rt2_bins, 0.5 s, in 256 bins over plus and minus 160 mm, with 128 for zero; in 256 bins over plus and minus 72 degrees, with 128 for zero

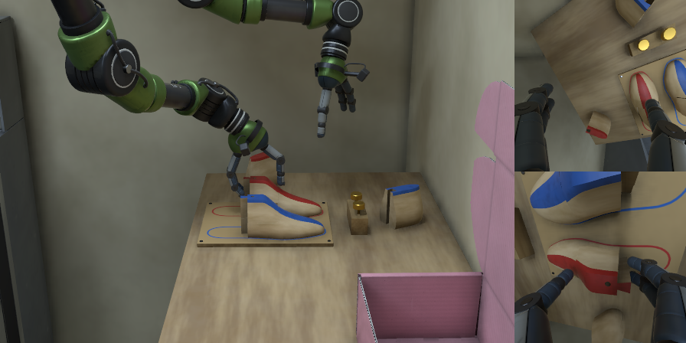R 503 126 80, 22 -3 -97, -96 17 -22, 77, tips 0 -48 146, 12 46 147, -12 46 146. L 692 172 212, 11 13 -99, -65 -74 -17, 126, tips 0 75 145, 12 -74 147, -12 -74 147. Base. Camera 230 -1404 669, 16 93 -34, 98 -18 -2

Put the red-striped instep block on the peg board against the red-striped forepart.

0 126 129 134 128 128 128 92 128 125 128 128 132 128 128 133 129 114 142 120 126 129 144 40 128 117 128 128 139 128 128 139 128 128 128 128
